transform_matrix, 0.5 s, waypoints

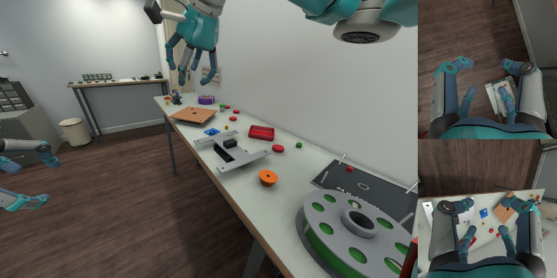R 500 -207 1208, 54 7 -84, 62 -71 34, 65, tips 0 -39 123, 39 0 123, 0 39 123, -40 0 123. L 435 115 1070, 48 -18 -86, 33 -87 37, 65, tips 0 39 123, 40 0 123, 0 -39 123, -39 0 124. Base. Head -32 30. Camera 149 -48 1239, 74 -46 -50, -53 -85 0
right matrix: 0.575 0.617 0.538 0.500 0.700 -0.711 0.067 -0.207 0.424 0.338 -0.840 1.208; gripper: 0.065; thumb: 0.000 -0.039 0.123; index: 0.039 0.000 0.123; middle: 0.000 0.039 0.123; ring: -0.040 0.000 0.123
left matrix: 0.814 0.327 0.480 0.435 0.457 -0.871 -0.182 0.115 0.359 0.367 -0.858 1.070; gripper: 0.065; thumb: 0.000 0.039 0.123; index: 0.040 0.000 0.123; middle: 0.000 -0.039 0.123; ring: -0.039 0.000 0.124
base: 0.000 0.000 0.000
head: -0.556 0.524

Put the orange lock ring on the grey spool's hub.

right matrix: 0.577 0.617 0.535 0.503 0.700 -0.711 0.065 -0.208 0.420 0.337 -0.843 1.206; middle: 0.000 0.040 0.123
left matrix: 0.815 0.327 0.478 0.439 0.457 -0.871 -0.183 0.114 0.356 0.367 -0.859 1.069; gripper: 0.066; middle: 0.000 -0.040 0.123
base: 0.048 0.000 0.005
head: -0.554 0.524
